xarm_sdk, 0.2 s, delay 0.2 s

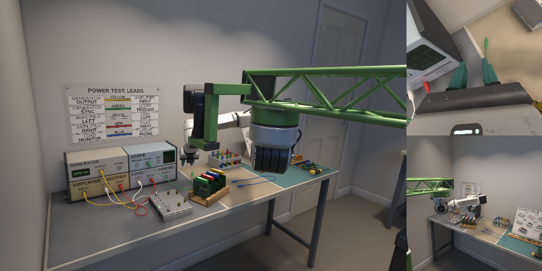R 874 -5 122, 63 -23 -74, -34 -94 0, 36. Base. Camera -114 539 548, 82 -53 -24, -54 -84 4
arm.set_servo_cartesian([874.4, -4.6, 122.3, -179.8, -42.1, -20.1])
arm.set_gripper_position(325)
base.move(0.0, 0.0, 0.0)

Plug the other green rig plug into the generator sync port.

arm.set_servo_cartesian([943.3, -74.7, 79.8, -180.4, -40.3, -29.0])
base.move(0.2, 0.0, 0.0)
